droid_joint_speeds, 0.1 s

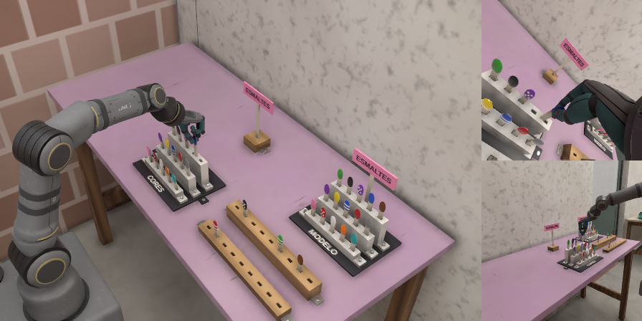R joints -5 10 17 98 -30 38 42, 535 143 159, 5 0 -100, 100 -4 5, 0, tips 13 34 105, 14 47 105, 5 38 54. Torso joints 452. Base. Camera -12 -828 1046, 44 61 -66, 81 -58 0

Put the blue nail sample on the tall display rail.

[-0.03, 0.02, 0.00, -0.02, -0.03, 0.02, 0.04, 0.99, 0.000, 0.000, 0.000, 0.000, 0.000, 0.000, 0.000, 0.000, 0.000, 0.000, 0.000, 0.000, 0.00]
